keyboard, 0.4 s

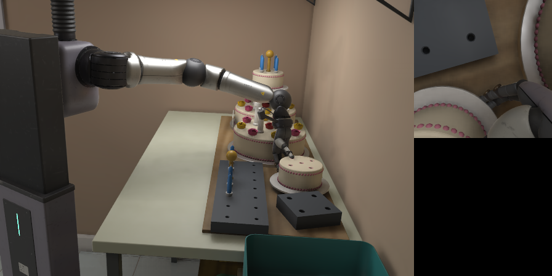R 259 491 1209, 26 51 -82, -16 86 49, 70, tips 12 -2 106, 20 81 106, 5 81 106, -8 35 48. Base. Camera 547, 1 32 95, 100 -3 0

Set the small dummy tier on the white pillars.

> r13 x15
